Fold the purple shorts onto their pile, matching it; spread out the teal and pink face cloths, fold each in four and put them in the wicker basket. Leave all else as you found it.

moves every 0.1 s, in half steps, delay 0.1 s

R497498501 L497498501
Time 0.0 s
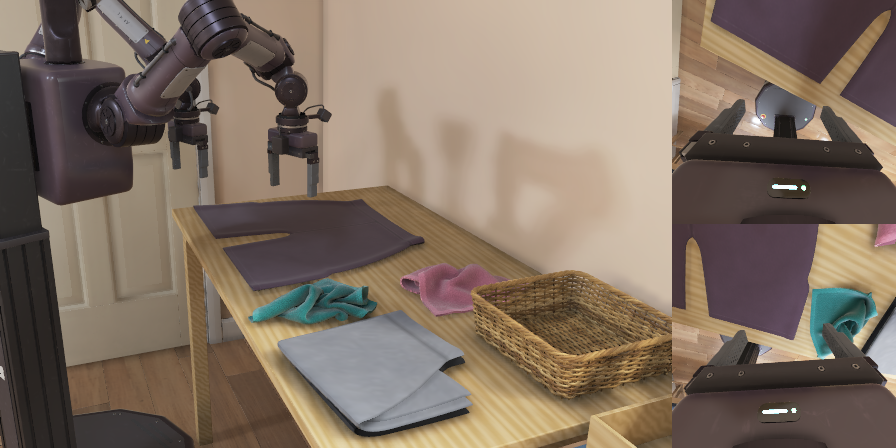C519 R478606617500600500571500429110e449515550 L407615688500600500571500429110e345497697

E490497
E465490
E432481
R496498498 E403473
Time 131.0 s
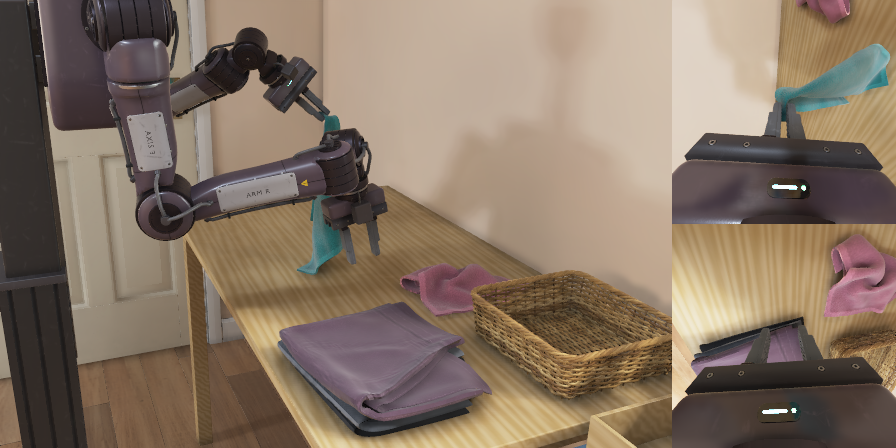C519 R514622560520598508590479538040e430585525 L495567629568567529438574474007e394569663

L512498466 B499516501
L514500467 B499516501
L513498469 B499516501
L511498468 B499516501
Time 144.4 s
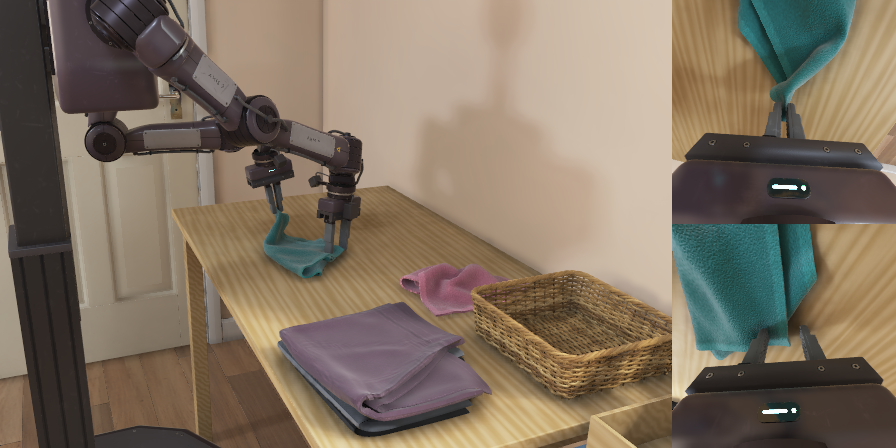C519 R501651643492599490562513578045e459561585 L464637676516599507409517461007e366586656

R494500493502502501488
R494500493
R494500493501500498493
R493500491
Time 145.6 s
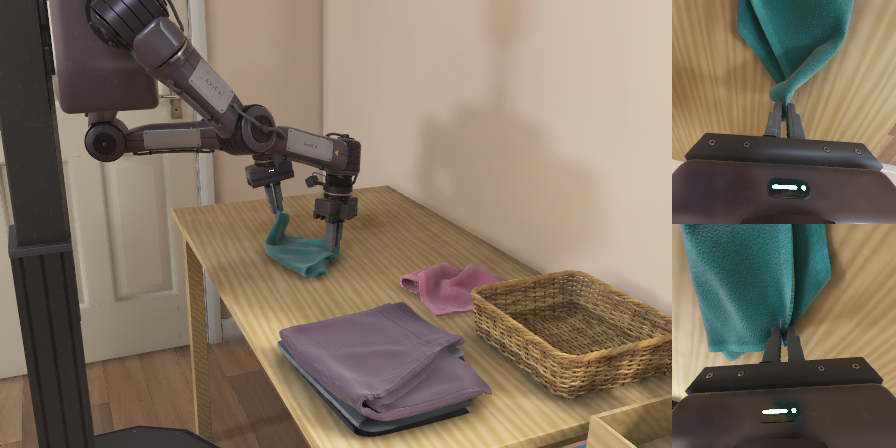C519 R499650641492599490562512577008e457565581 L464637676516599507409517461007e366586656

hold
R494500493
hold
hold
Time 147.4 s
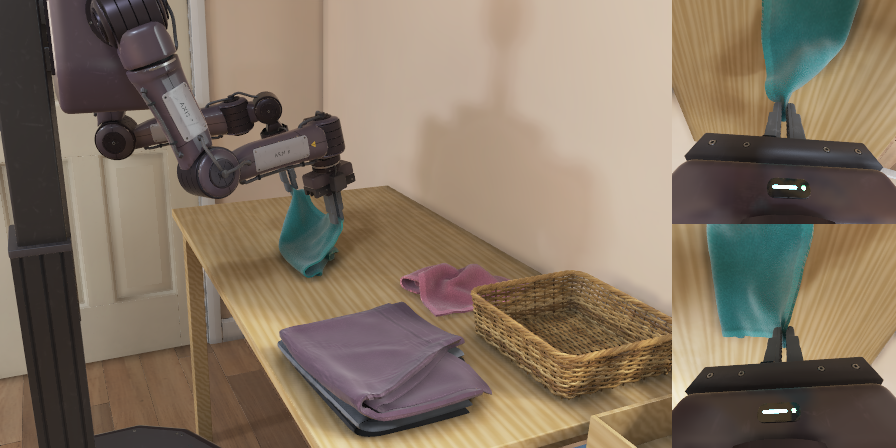C519 R503627632520597509579478557005e441581561 L475621675527596512412530462007e371586661

R515450485509512489500 L522456499505500489500
R515448485509512489500 L525456498505500489500
R514448487508510486500 L524458499505500489500
R514448487508512486500 L523456501505500489500
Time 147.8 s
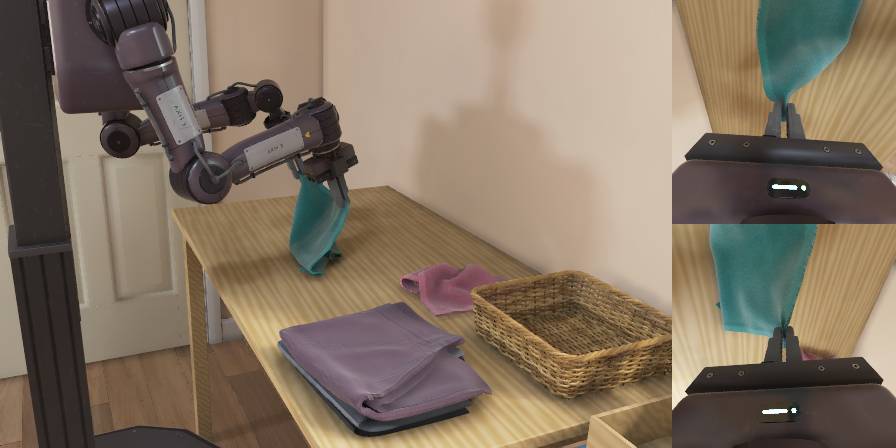C519 R506616628530594514581467549005e438582558 L480612675535593515415538464007e374585665

R514450487510512487500 L523456501505500489500
R514450488510510487500 L523456501505500489500
R514452488509508489500 L521458502505500489500
R515452489506504492500 L522458505504500491500
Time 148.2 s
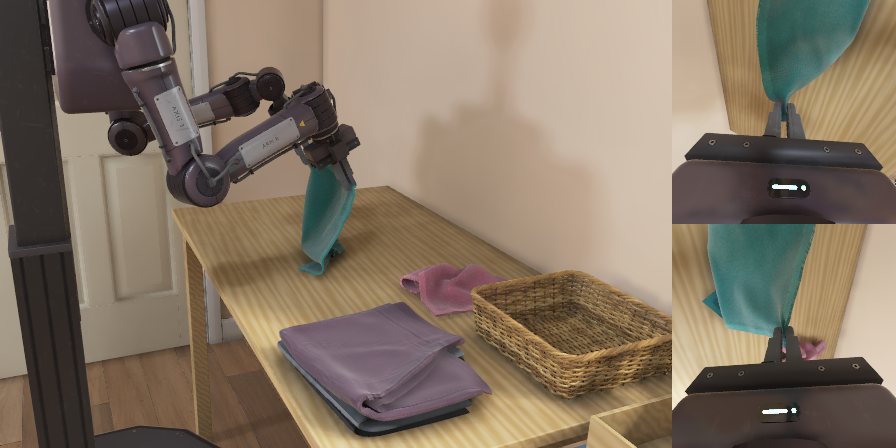C519 R510605626541590518580455539005e438582555 L486602675542589518418546465007e377584669

R516452494504502491500 L522458505504500491500
R519452497504502491500 L522458505504500491500
R520452498504502491500 L521460507504500491500
R520454500507502490500 L521460507503500493500
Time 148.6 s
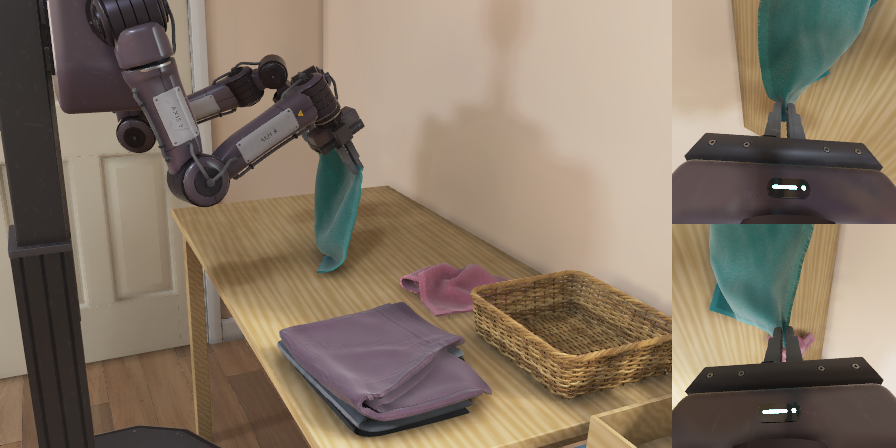C519 R514595624547586520578449536005e438582557 L491593676548585521422553467007e382583672

R522454500507502490500 L521458507503500493500
R523452501504500491500 L522458505504500491500
R523454503504500491500 L523458508504500491500
R520458504506502492500 L519460510504500491500
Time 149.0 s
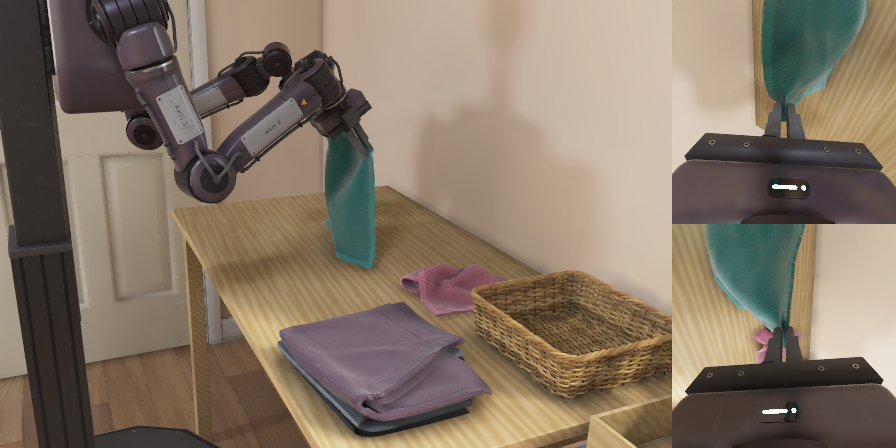C519 R519585625553582523575442533005e441581560 L496584678553581523425558468007e387582674

R513474501 L511476505
R503490499502500496500
hold
L496498498
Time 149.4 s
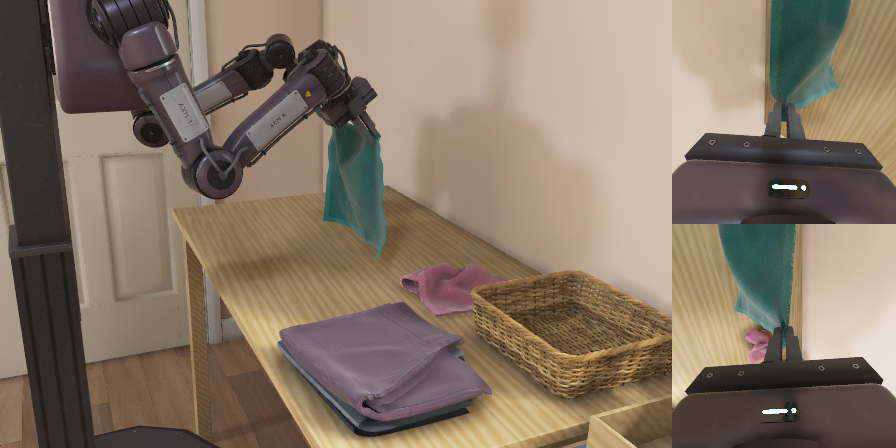C519 R522579625557579524572438531005e443580560 L499579679556579524427561469007e390581675

hold
hold
R497500501
hold
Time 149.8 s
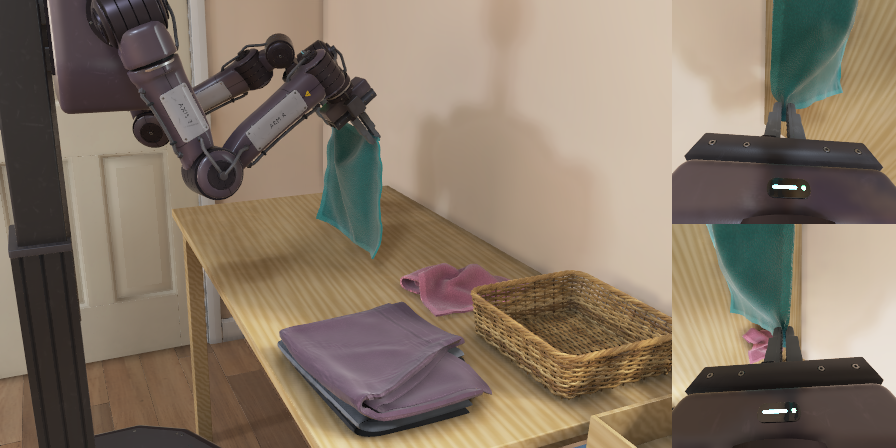C519 R522579625557579524572438531005e443580560 L499579679556579524427562469007e390581675

R497498501
hold
hold
hold
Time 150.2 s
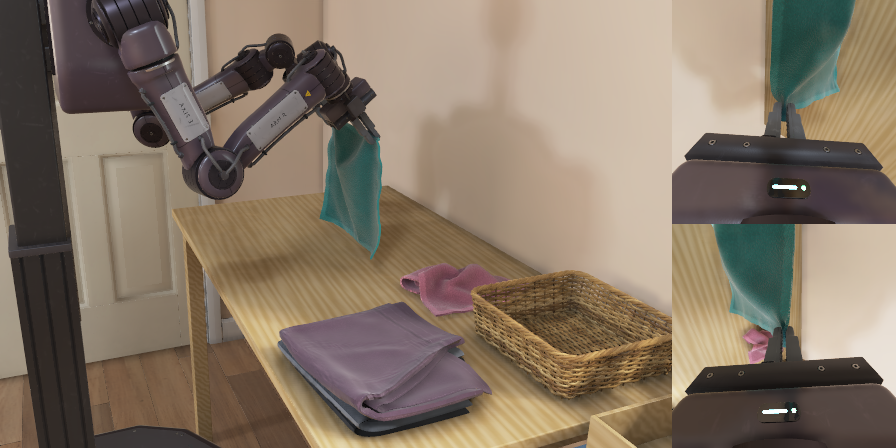C519 R522579626557579524572438531005e444580559 L499579679556579524427561469007e390581675

hold
hold
hold
hold
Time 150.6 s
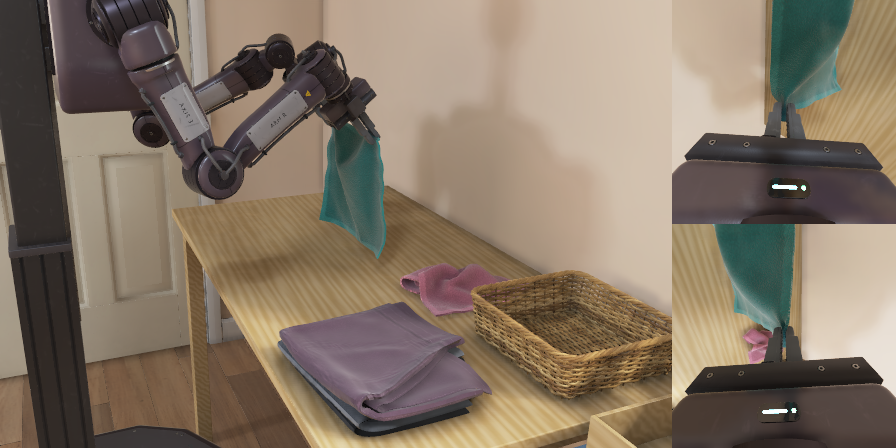C519 R522579626557579524572438531005e444580559 L499579679556579524427561469007e390581675

hold
hold
hold
hold
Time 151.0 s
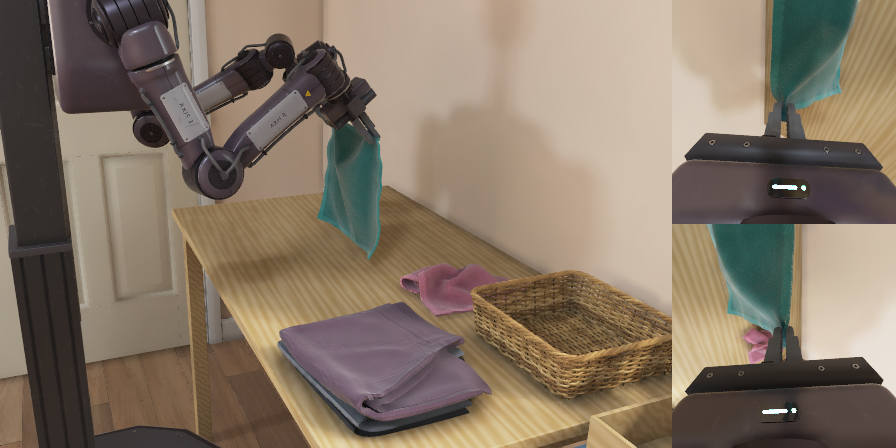C519 R522579626557579524572438531005e444580559 L499579679556579524427561469007e390581675

hold
hold
hold
hold
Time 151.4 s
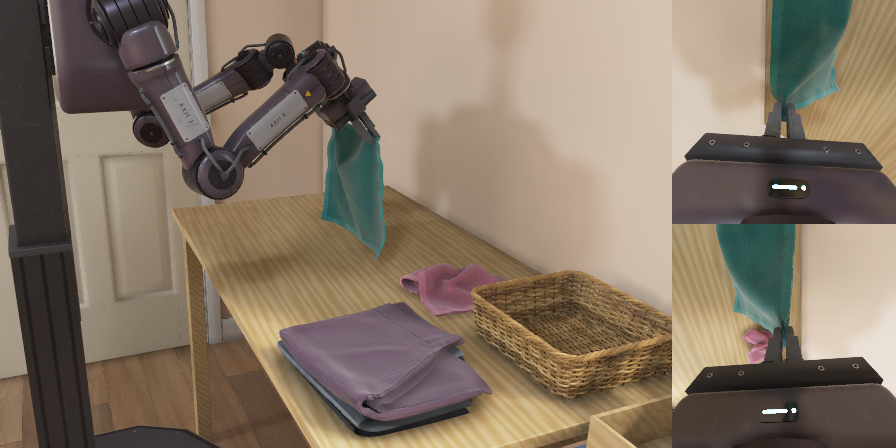C519 R522579626557579524572438531005e444580559 L499579679556579524427561469007e390581675

hold
hold
hold
hold
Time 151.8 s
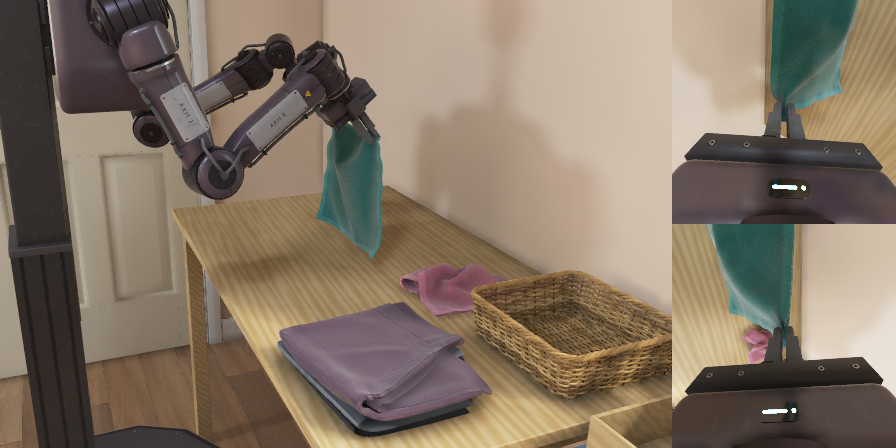C519 R522579626557579524572438531005e444580559 L499579679556579524427561469007e390581675

hold
hold
hold
hold
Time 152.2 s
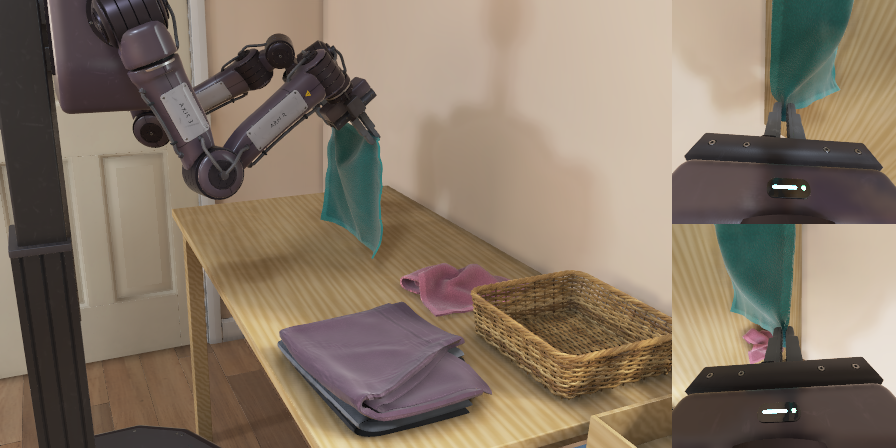C519 R522579626557579524572438531005e444580559 L499579679556579524427561469007e390581675

hold
hold
hold
hold
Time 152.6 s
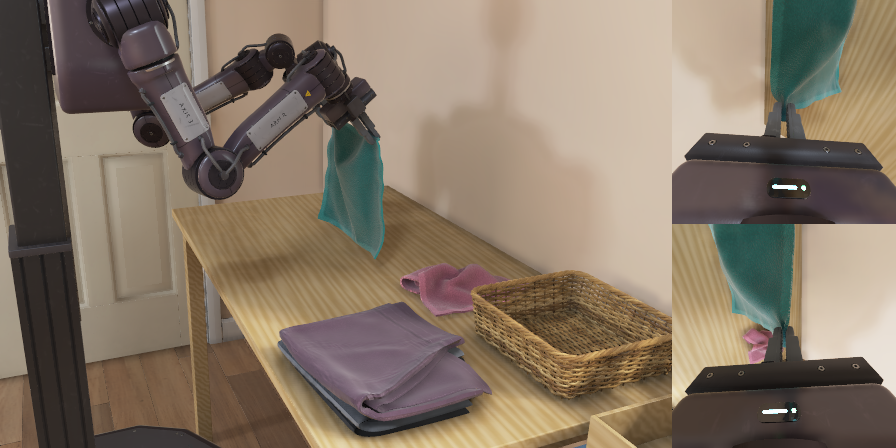C519 R522579626557579524572438531005e444580559 L499579679556579524427561469007e390581675

hold
hold
hold
hold
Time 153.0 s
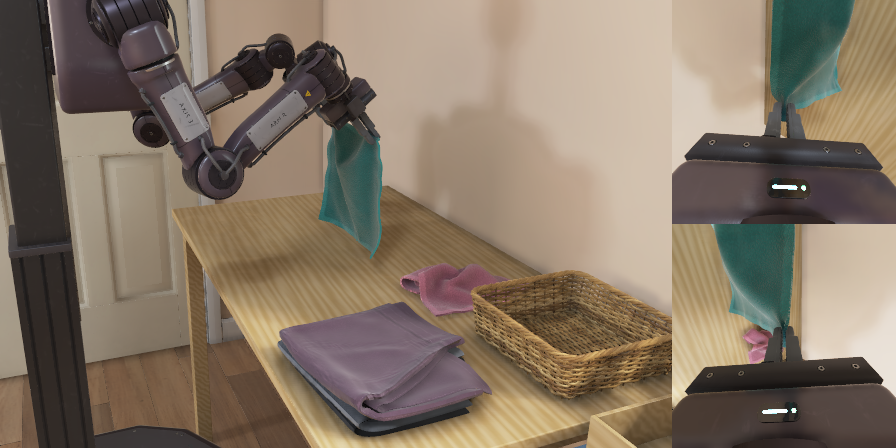C519 R522579626557579524572438531005e444580559 L499579679556579524427561469007e390581675

hold
hold
hold
hold
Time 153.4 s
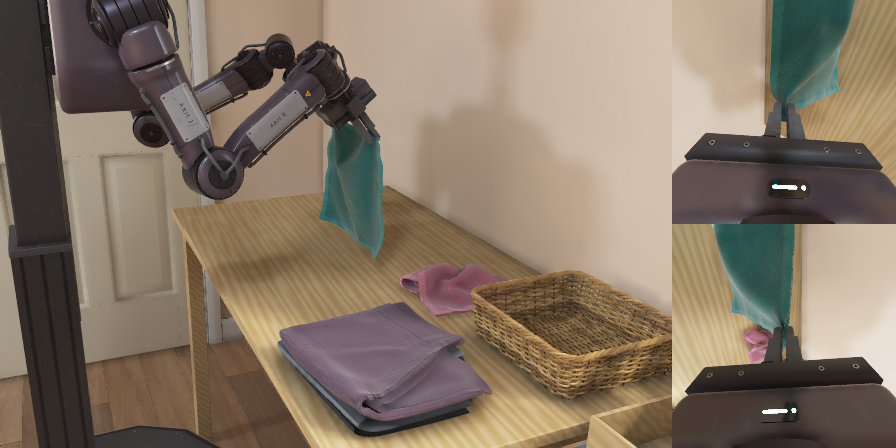C519 R522579626557579524572438531005e444580559 L499579679556579524427561469007e390581675

hold
hold
hold
hold
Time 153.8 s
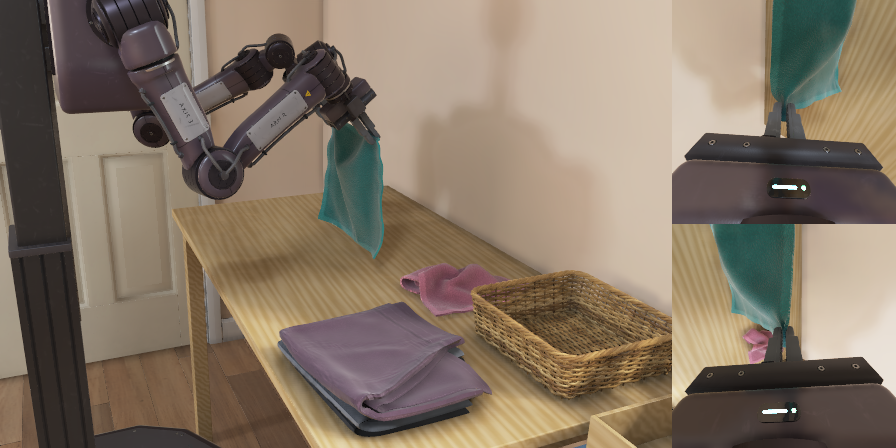C519 R522579626557579524572438531005e444580559 L499579679556579524427561469007e390581675

hold
hold
hold
hold
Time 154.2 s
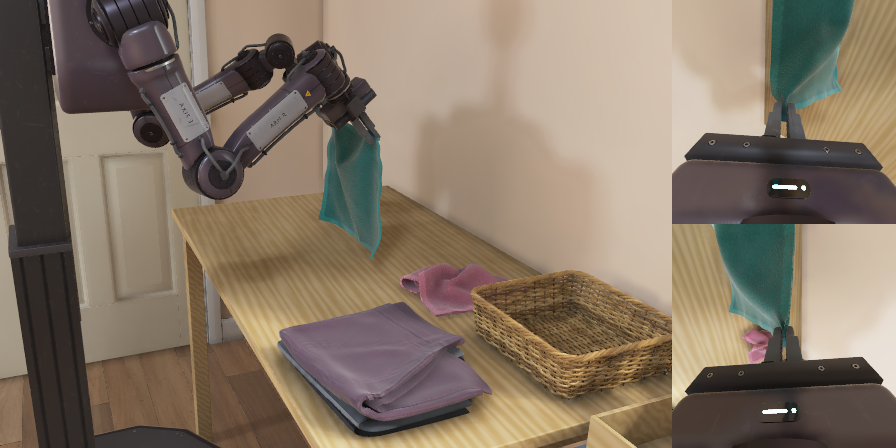C519 R522579626557579524572438531005e444580559 L499579679556579524427561469007e390581675

hold
hold
hold
hold
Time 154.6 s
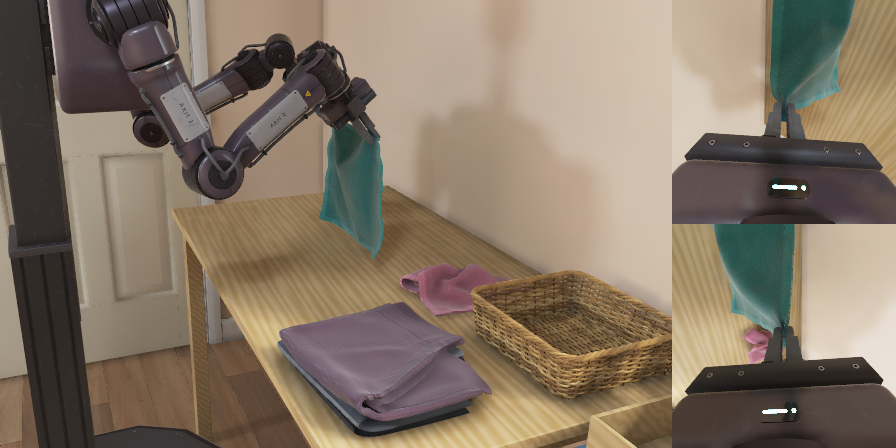C519 R522579626557579524572438531005e444580559 L499579679556579524427561469007e390581675

hold
R493512495 L492512499
R489526491 L486526498
R481530488 L481532494
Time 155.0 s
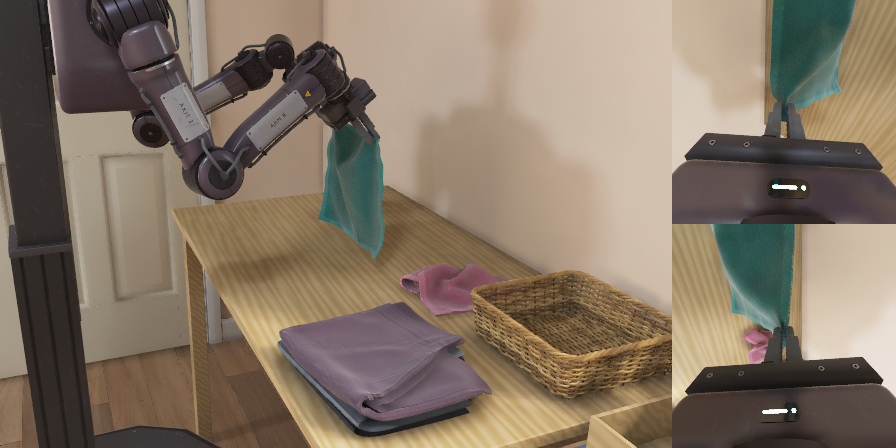C519 R522581625557579524572438531005e444580558 L499580679556579524427561469007e389581675

R477528488 L475530492
R473528486 L472528490
R471528486 L470528489
R463528484 L462528486
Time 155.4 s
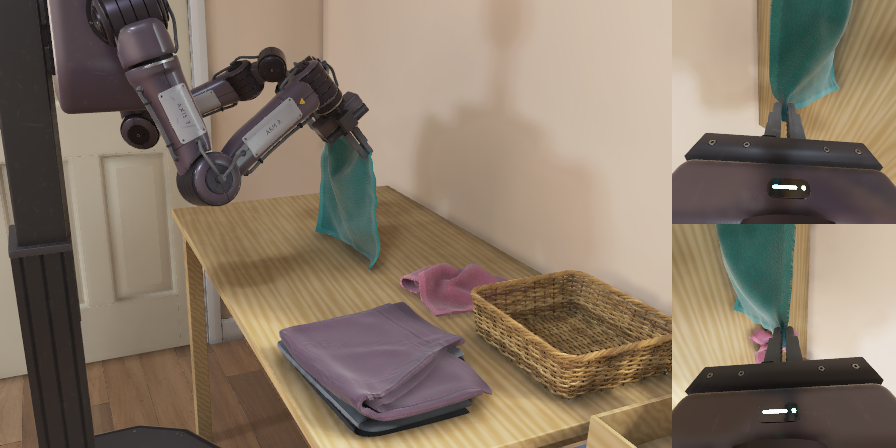C519 R517588623557579524572438531005e443580547 L494587678556579524427562469007e381582676

R458528482 L455526483
R452526480 L451526482
R450526479 L452528480
R456528481 L456530481
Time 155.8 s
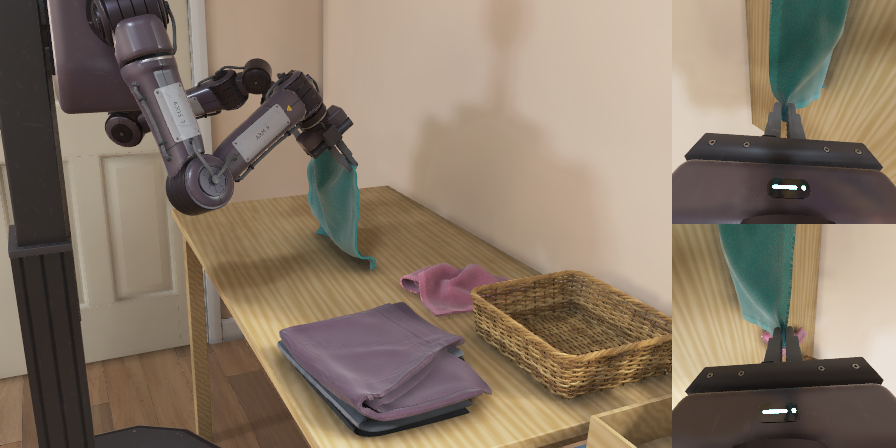C519 R509594619557579524572438531005e442579534 L485594674557579524428562469007e371581680

R461530484501500498500 L460530483501500498500
R464530487 L465530485
R467532486 L468532484501500498500e476480531
R467534486501500498500 L466534483501500498500e481478533
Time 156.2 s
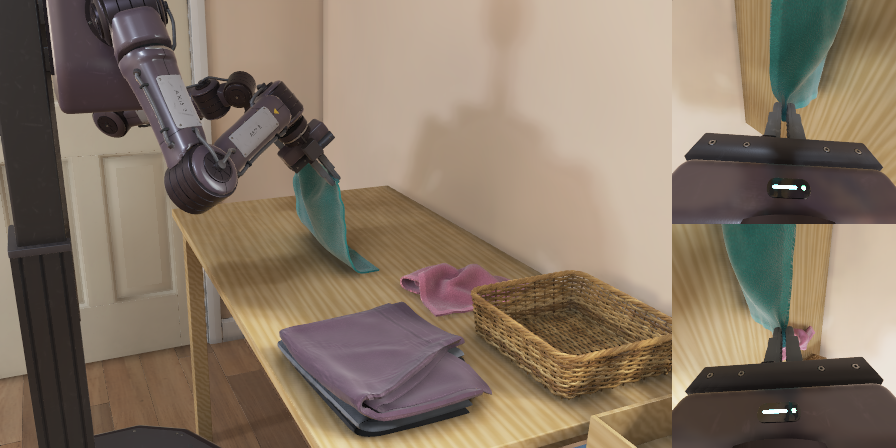C519 R500601615558578524572437531005e447572519 L476601671557578525428562469007e363577689

R466534488 L465534485502500496500
R469534487503500497500 L469534487
R466536488 L471534487
R469538487 L471536486501500498500
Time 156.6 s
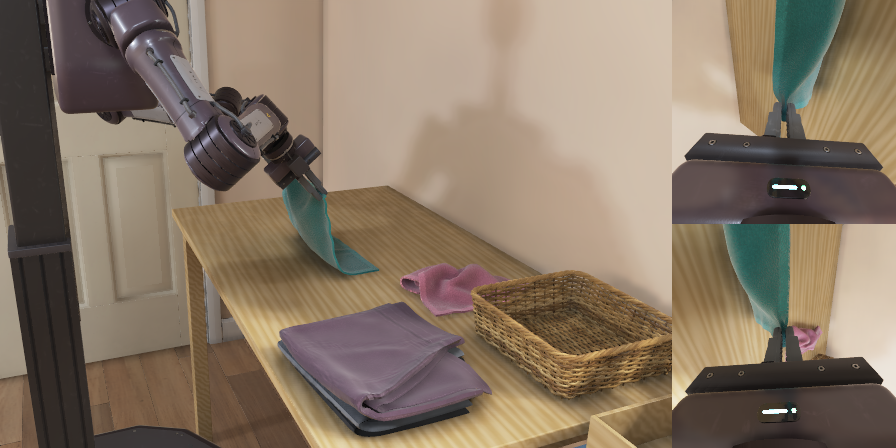C519 R494608613559577525571436530005e458557510 L470608668559577525429564470007e360570699

R466538488501498498500 L469534485
R467536486 L469534487501500498500
R468536484501500498500 L469534487501500498500e498498504
R466536488501500498500 L469532487501500498500
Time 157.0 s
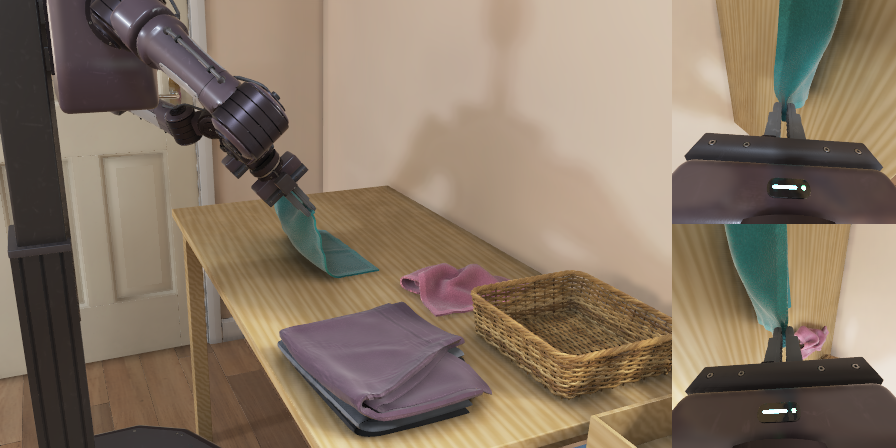C519 R487616610560576526570435530005e468546511 L463617665560576526430565470007e362566704

R469534487 L469532487501500498500
R469534487499500497500e535484550 L471532487502500496500
R467534486 L471532486
R469534487501502498500 L472534488501500498500
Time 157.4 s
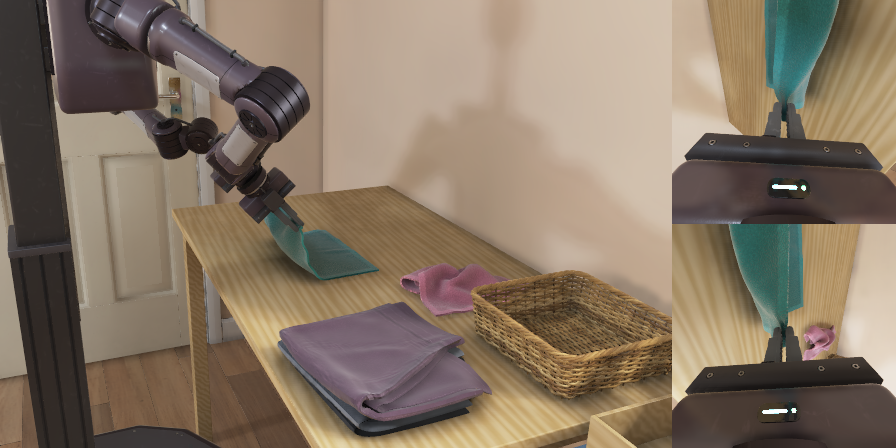C519 R480624607561575526569434529005e476542520 L457624662561575526431567471007e361566704

R469536487501502498500 L471534487501500498500
R471532487502500496500 L471532487501500498500
R471532487 L472530488501500498500
R473532486e496524544 L471532487501500498500
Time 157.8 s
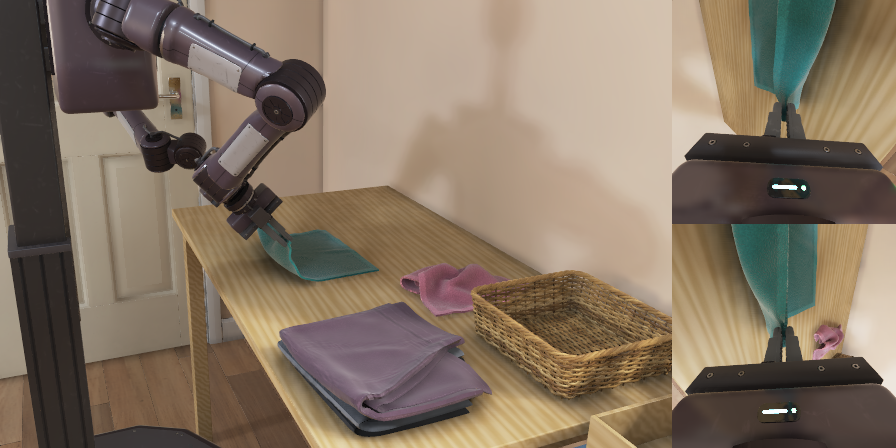C519 R474632605562573527568432528005e482541534 L451632660562574527432568471007e359568701

R471532487501500498500e482546523 L472530488502500496500
R471532487e469558513 L473532486
R471532486502500496500e469554511 L475532487501500498500
R475530487e471546512 L474532489501500498500
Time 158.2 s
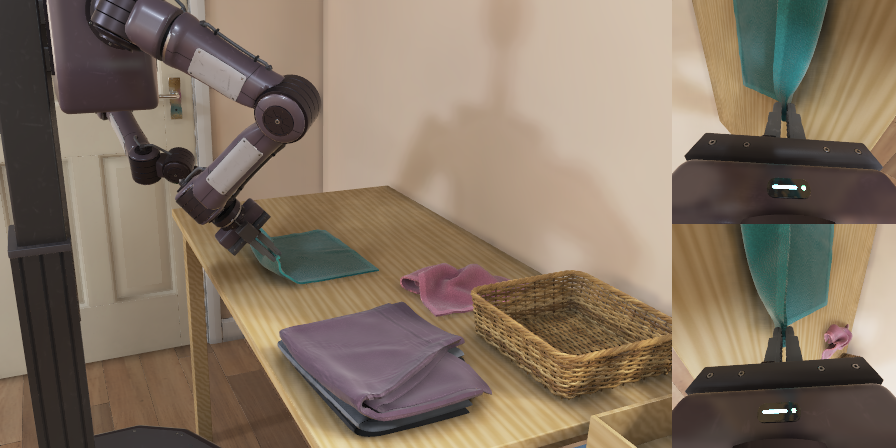C519 R469639602563573527567431528005e479549540 L445639657564572527433569472007e357570699

R476530490502500496500e471542507 L474532489501500498500
R475532492e470538505 L476530490501500498500
R475528492501500498500e471534501 L476528490501500498500
R485516494501500498500e482522497 L483518493501500498500
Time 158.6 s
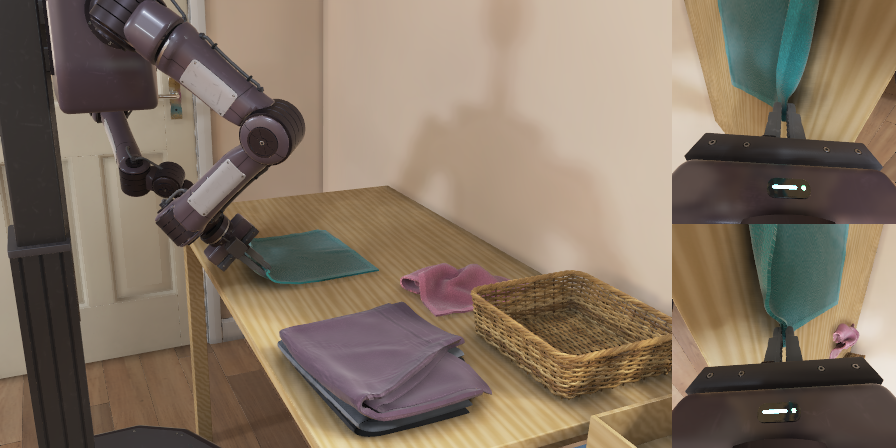C519 R463647600565571528565430528005e472559542 L440646655565571527434570472007e356571696

hold
R498500499
hold
hold
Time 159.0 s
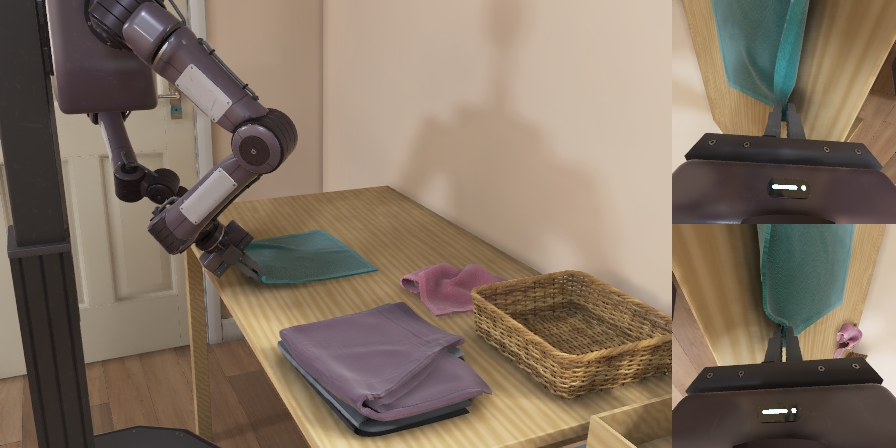C519 R462649599565571528565429528005e470562542 L438649654565571528435571472007e355572695

hold
R498498499500500500519 L498498499500500500517
hold
hold
hold
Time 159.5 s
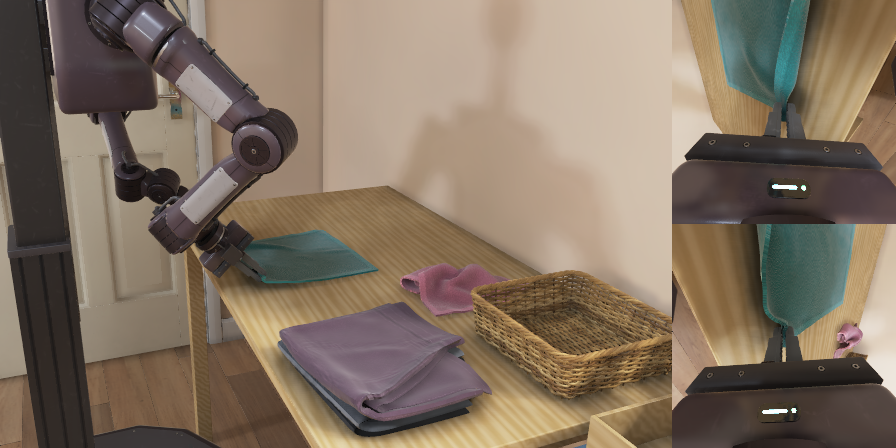C519 R462649599565571528565430528005e470562541 L438649654565571528435571472007e355572695

hold
hold
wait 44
R496498498
R489500495499500502500 L489498495499500502500
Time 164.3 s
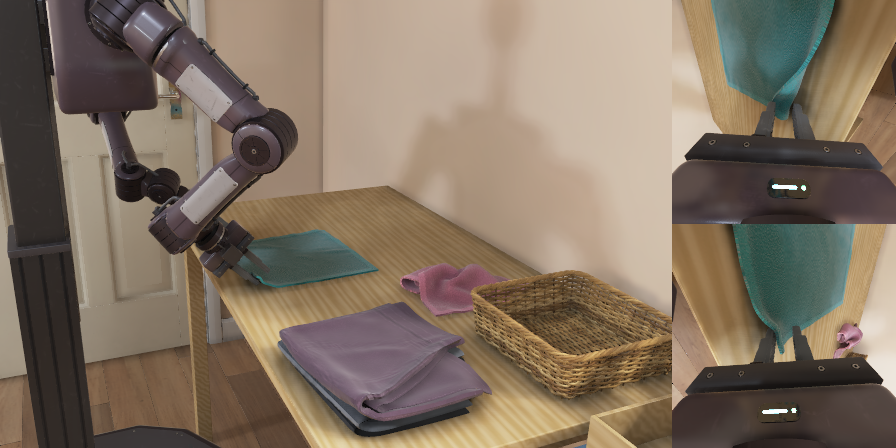C519 R462649599565571528565429528024e470562542 L438649654565571528435571472024e355572695

R478500491498500506500e492504483 L480498491498500506500
R469498485497500507500e484510476 L469500487497500507500
R462498482497500507500e478516475 L460500481497500507500
R461500484498500506500e475518476 L460500481497500507500
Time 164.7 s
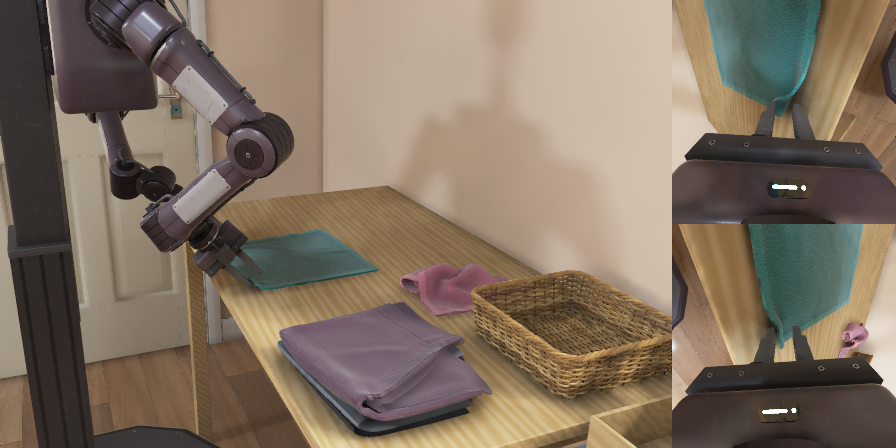C519 R457649597562574526568433529024e468563539 L433649652562574526432567471024e354572695

R467498486498500506503e478514475 L467498486497500507503
R474490489496500509500e487502464 L476490490496500509500
R482478492495500513506e495490455 L483480493495500513506
R489468495494500515500e499484452 L489468495494500515500
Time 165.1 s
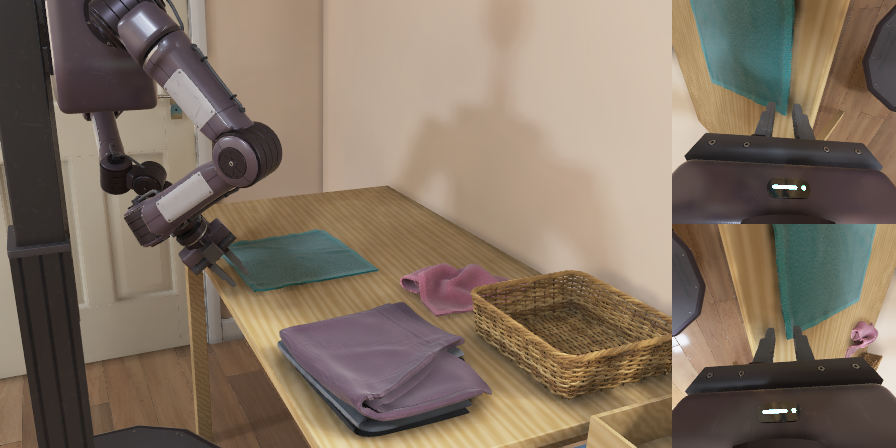C519 R450648594558578525572437531025e464565533 L427648650558578524428563469024e351571695

R493464497494500515507e498480449 L493462497494500515508
R502462501493500517500e499468441 L502462501494500515500
R508464506493500517507 L512466503493500517506
R514470508496500514500 L517472507494500515500
